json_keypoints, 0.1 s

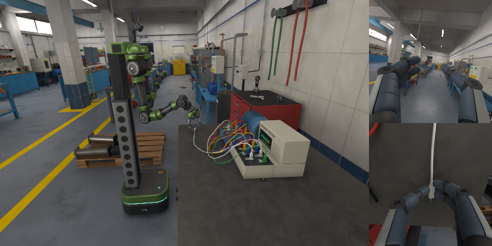R 490 -375 978, 9 0 -100, -100 4 -9, 5, tips 0 -10 144, 12 12 146, -12 13 146. L 206 691 1329, -18 89 42, 98 15 11, 40, tips 0 29 146, 12 -28 147, -12 -28 146. Base. Camera 336 -1722 1531, 5 94 -35, 100 -7 -3
{"right": {"points": [479.3, -375.8, 1097.9, 502.6, -375.9, 979.5, 477.2, -374.8, 977.2], "thumb": [0.0, -9.8, 144.4], "index": [11.5, 12.5, 146.4], "middle": [-11.5, 13.1, 146.5]}, "left": {"points": [227.6, 583.7, 1278.3, 235.6, 695.0, 1331.7, 176.4, 686.1, 1325.3], "thumb": [0.0, 29.0, 145.7], "index": [11.5, -28.4, 146.7], "middle": [-11.5, -28.1, 146.2]}, "base": [0.0, 0.0, 0.000]}

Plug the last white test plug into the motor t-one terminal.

{"right": {"points": [462.0, -357.5, 1137.4, 507.8, -376.0, 1027.6, 489.0, -380.7, 1022.4], "thumb": [0.0, 9.5, 134.4], "index": [11.5, -3.3, 139.8], "middle": [-11.5, -3.0, 139.6]}, "left": {"points": [227.0, 584.2, 1278.1, 234.8, 695.5, 1331.5, 175.9, 686.6, 1325.1], "thumb": [0.0, 29.3, 145.4], "index": [11.5, -28.3, 146.6], "middle": [-11.5, -28.6, 146.4]}, "base": [-0.1, -0.1, 0.000]}
